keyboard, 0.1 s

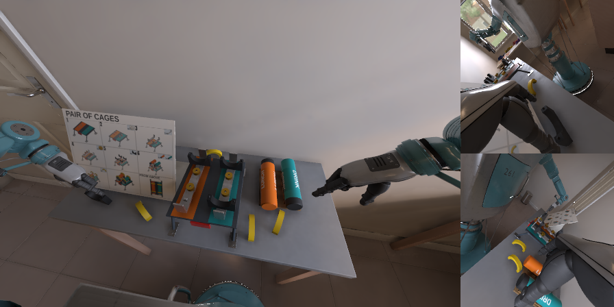R 260 334 175, 0 100 0, -98 0 20, 63, tips 15 -6 125, 15 100 126, 6 44 74. L -486 466 275, 1 100 0, -96 1 30, 64, tips 15 8 124, 15 -99 126, 7 -43 74. Base. Head 8 47. Camera 1327, 0 73 69, 100 0 0

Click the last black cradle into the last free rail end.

R> x1 L> x1
